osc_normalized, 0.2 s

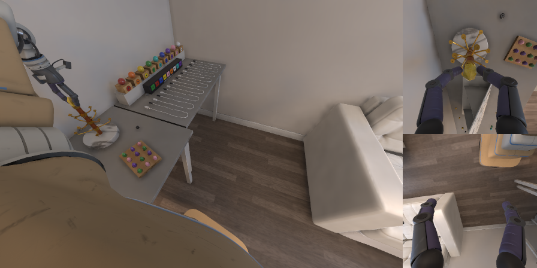R 340 -374 302, 0 0 -100, 0 100 0, 126, tips 0 -74 146, 0 74 147. L 194 754 236, 0 0 -100, 20 -98 0, 27, tips 0 21 145, 0 -22 146. Base. Head 32 50. Camera 87 43 586, 54 34 -77, 53 -85 0

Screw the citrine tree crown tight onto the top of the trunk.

[0.000, 0.000, 0.000, 0.000, 0.000, 0.000, -1.00, 0.000, 0.000, 0.000, 0.000, 0.000, 0.000, -0.001, -0.005, 0.000, -0.004, 0.003, 0.600, 0.50, 0.000, 0.008, 0.001, 0.000, 0.000, 0.000, 0.000, 0.000, 0.000, 0.000, 0.000]
